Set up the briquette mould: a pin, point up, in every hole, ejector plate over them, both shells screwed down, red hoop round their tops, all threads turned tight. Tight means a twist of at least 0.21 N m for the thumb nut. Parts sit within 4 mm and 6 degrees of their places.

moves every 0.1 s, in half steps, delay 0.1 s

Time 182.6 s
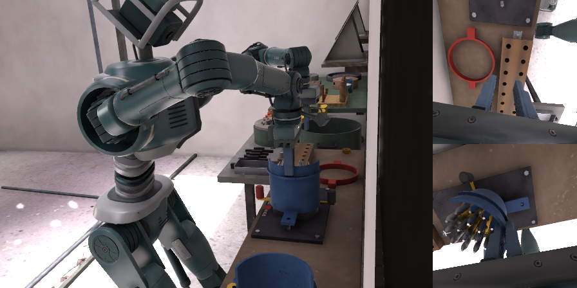C517 R537598493500600500467500406006e494522436 L557591570499600500410500544030e534543641

R500504502
R500504500
R498504500
R498504500
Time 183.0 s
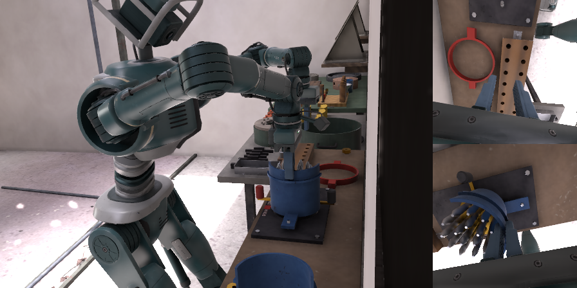C517 R537601494500600500467500406006e495523436 L557591570499600500410500544030e534543641

R498504502
R500510500500500500510
R500504500500500500504
R498502498
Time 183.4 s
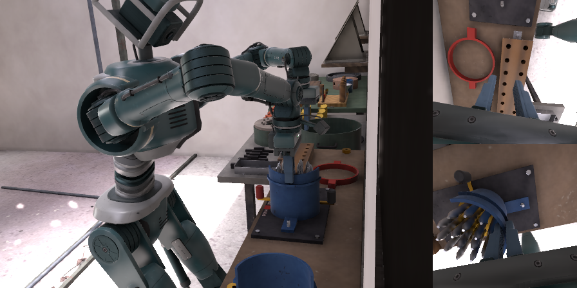C517 R537603494500600500467500406015e495524437 L557591570499600500410500544030e534543641

hold
hold
hold
hold
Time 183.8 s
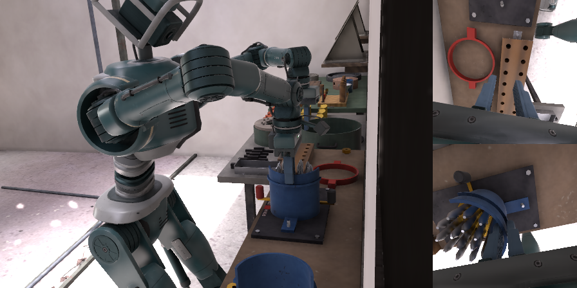C517 R537603494500600500467500406010e495524436 L557591570499600500410500544030e534543641

hold
R500486500 L502500510
R498470496500500500520 L507498522
R495454482 L514498539
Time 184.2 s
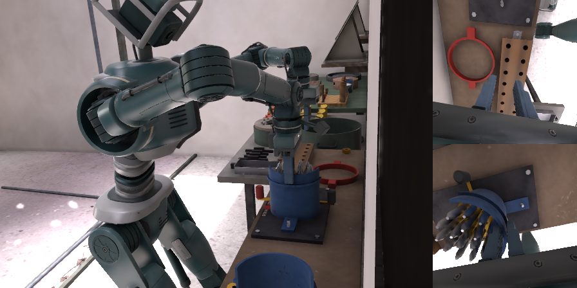C517 R537602493500600500467500406010e495524436 L557592570499600500410500544030e534543641

R492450462e465474477 L516500551
R487466436 L514500543
R482490413 L509500528
R480500401 L504500512
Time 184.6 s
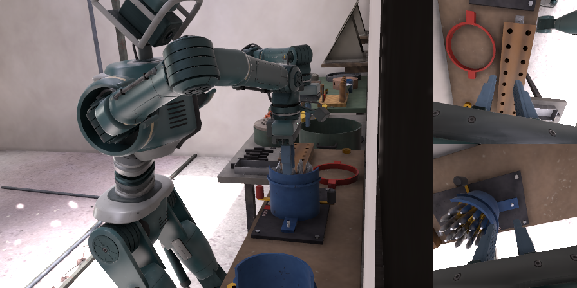C517 R534593483500600501467501406030e484521427 L561591580500600499410500544030e528545647

R480500401498498500500
R478502403
R478504403
R480504403e436518465
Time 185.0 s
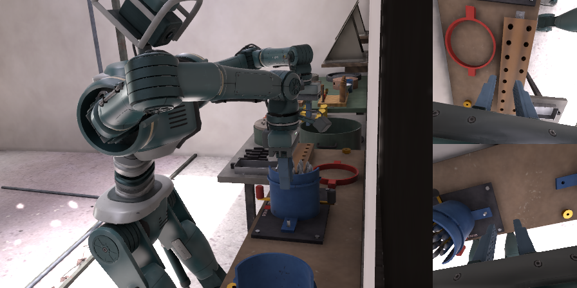C517 R530593464500600500468500405030e472524418 L561591581500600500410500544030e527545648

R480504401e439518471
R480506403e439522473
R480508403498498500500e447524478
R480510401e449524482 L500500500
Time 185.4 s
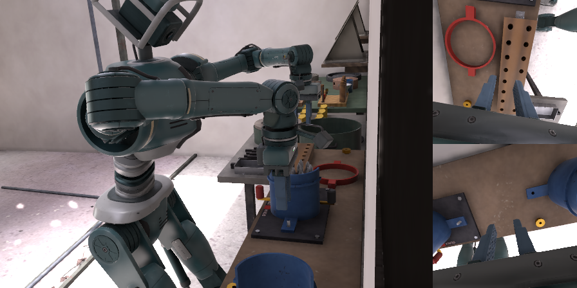C517 R525594442500600501468501405030e458529411 L561591581500600500410500544030e527545648

R478512403
R480510407
R480510415
R485508437
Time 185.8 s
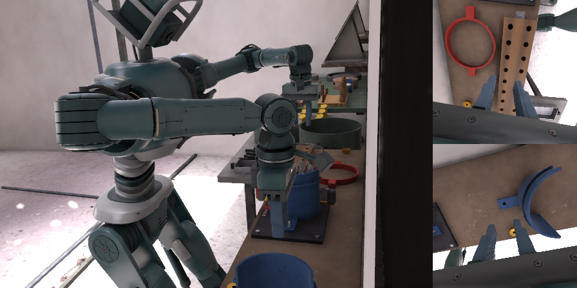C517 R521597421500600501469501405030e447535407 L561591581500600500410500544030e527545648

R490504460
R497502482
R500500494
hold
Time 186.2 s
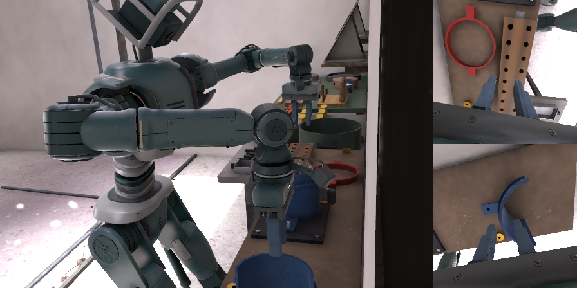C517 R518598411500600500469501405030e444537406 L561591581500600500410500544030e527545648

hold
R502506508
R503512514
R500524510
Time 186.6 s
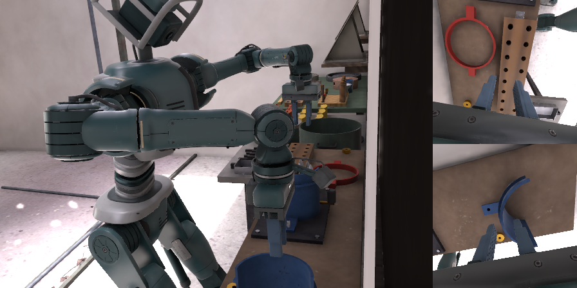C517 R519599412500600500469500405030e444537406 L561591581500600500410500544030e527545648

R500532504
R500530500
R500522500
hold
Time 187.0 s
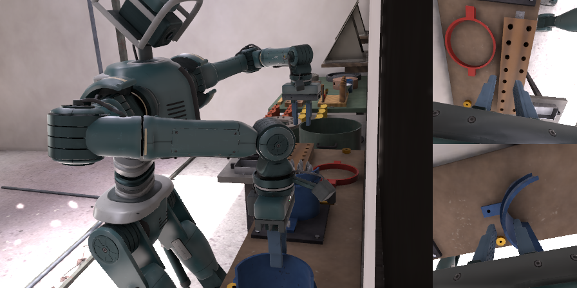C517 R519605413500600500469500405030e445539406 L561591581500600500410500544030e527545648

R500502500
R500500500500500500470
hold
hold
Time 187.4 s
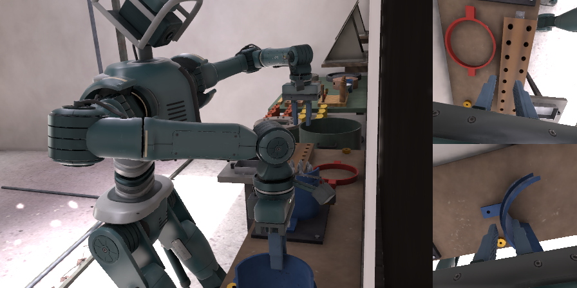C517 R519606413500600500469500405020e445539406 L561591581500600500410500544030e527545648

hold
hold
hold
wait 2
R500484500
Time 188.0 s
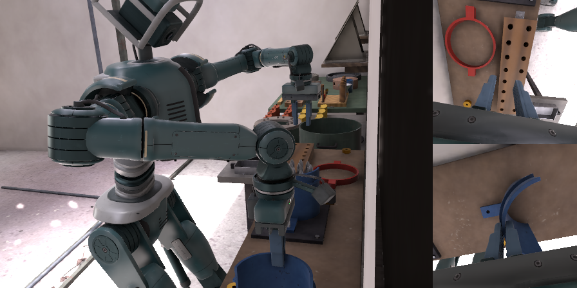C517 R518606412500600500469500405006e445539406 L561591581500600500410500544030e527545648

R502466506
R509438526
R514416551
R519416573
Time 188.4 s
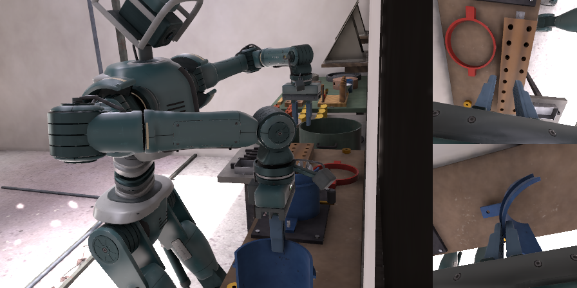C517 R519598416500600501469501405006e445538406 L561591581500600500410500544030e527545648

R522430583
R522438589e543458518
R522438587500500500500e543454522
R522436587e545454526
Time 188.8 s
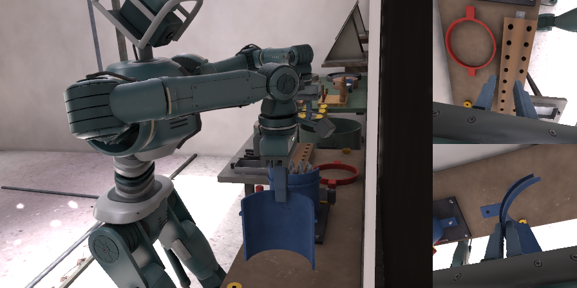C517 R525582437499600501469500405006e455527410 L561591581500600500410500544030e528545648

R522436587e547456530
R522438587e547456534
R522440589500500498500e548456538
R522444591e548456544
